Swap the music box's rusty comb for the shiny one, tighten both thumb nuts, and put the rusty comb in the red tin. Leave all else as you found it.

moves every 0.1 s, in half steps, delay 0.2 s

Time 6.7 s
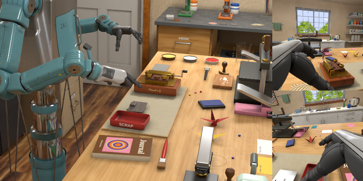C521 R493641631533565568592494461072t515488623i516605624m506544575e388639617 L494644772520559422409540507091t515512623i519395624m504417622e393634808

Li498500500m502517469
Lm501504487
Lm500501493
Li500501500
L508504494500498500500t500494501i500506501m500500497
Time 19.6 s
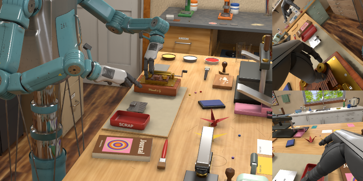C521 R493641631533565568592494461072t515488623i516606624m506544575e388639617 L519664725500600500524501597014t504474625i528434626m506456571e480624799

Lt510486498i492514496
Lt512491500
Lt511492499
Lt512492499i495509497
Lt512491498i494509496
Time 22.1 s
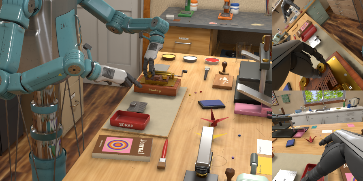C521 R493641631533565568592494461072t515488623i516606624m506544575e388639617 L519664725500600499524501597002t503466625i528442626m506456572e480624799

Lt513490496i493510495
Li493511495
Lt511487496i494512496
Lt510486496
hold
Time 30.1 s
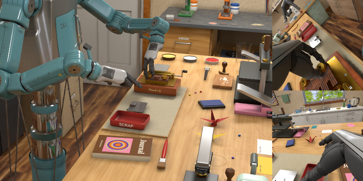C521 R493641631533565568592494461072t515488623i516606624m506544575e388639617 L519664725500600499524501597005t506468625i526440626m506456572e480624799

Lt511487496
Lt509485496i497513496
Lt504501500i498499500
Lt502504500i498497500
Lt501505500i499495500
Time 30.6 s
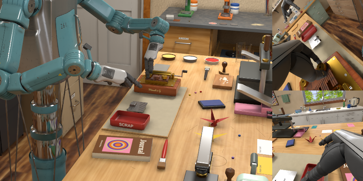C521 R494641631533565568592494461072t515488623i516606624m506544575e388639617 L519664725500600499524501597010t516471625i516436626m506456572e480624799

Lt498504499i501496499
Lt491501500i508499500
Lt485497500i514503500
Lt484493500i515507500
Lt491491499i509508499
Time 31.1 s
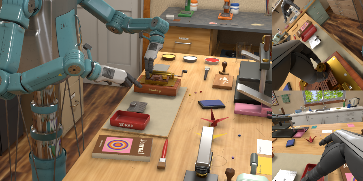C521 R493641631533565568592494461072t515488623i516606624m506544575e388639617 L519664725500600500524501597018t511476625i520432626m506456572e480624799

Lt500489499i500510498
Lt509487499i494513497
Lt510487498i492514496
Lt511492499i494509497
Lt511493499i494509497
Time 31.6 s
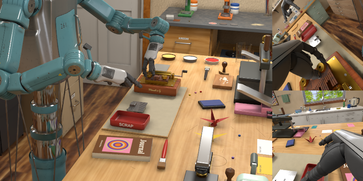C521 R493641631533565568592494461072t515488623i516606624m506544575e388639617 L519664725500600500524501597001t502466625i529443625m506456572e480624799

Lt512492498i494509496
Lt512491498i493509496
Lt513490497
Lt513488496i494511495
Li495512495
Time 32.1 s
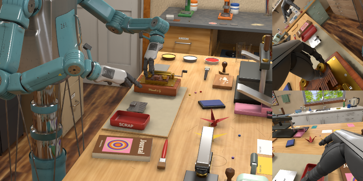C521 R493641631533565568592494461072t515488623i516606624m506544575e388639617 L519664725500600499524501597007t507469625i524439626m506456572e480624799

Lt510486496i496513496
hold
Lt503502500i498498500
Lt501505500i498495500
Lt500505500i499495500
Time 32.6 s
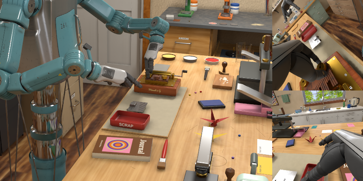C521 R493641631533565568592494461072t515488623i516606624m506544575e388639617 L519664725500600499524501597010t516471625i516436626m506456572e480624799

Lt494503500i505497500
Lt487499500i512501500
Lt483494500i515506500
Lt488492499i512508499
Lt497490499i504509499
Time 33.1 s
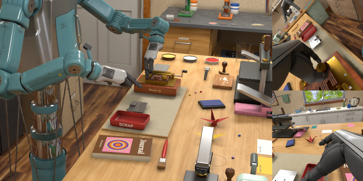C521 R493641631533565568592494461072t515488623i516606624m506544575e388639617 L519664725500600500524501597016t508476625i523432626m506456572e480624799

Lt506488499i496512498
Lt510486498i492514496
Lt512492500i494510497
Lt511493499i494509496
Lt512492499i494509496
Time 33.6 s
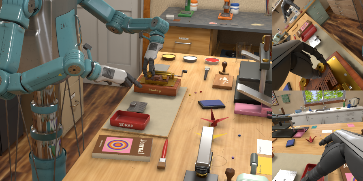C521 R493641631533565568592494461072t515488623i516606624m506544575e388639617 L519664725500600500524501597001t502465624i529443625m506456572e480624799

Lt512491498i494509496
Lt512490497i493510496
Lt512489496i493511495
Lt512488495i494512495
Lt511486495i496513495
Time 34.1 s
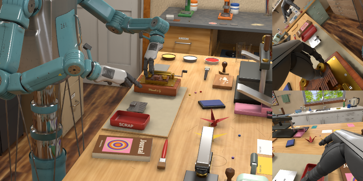C521 R493641631533565568592494461072t515488623i516606624m506544575e388639617 L519664725500600499524501597008t508470625i523439626m506456572e480624799

hold
Lt503501500i497499500
Lt501504500i498496500
Lt501505500i499495500
Lt497504500i503496500
